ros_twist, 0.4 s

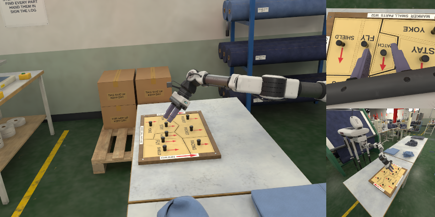R 988 -154 106, 62 20 -76, 30 -95 0, 40. Base. Camera 1031 1120 647, -2 -93 -36, -100 4 -7

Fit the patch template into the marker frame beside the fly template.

twist: {linear: {x: -0.090, y: -0.028, z: 0.086}, angular: {x: 0.00, y: -0.01, z: -0.01}}
gripper: {position: 0.090}
cmd_vel: {linear: {x: 0.000, y: 0.000}, angular: {z: 0.000}}
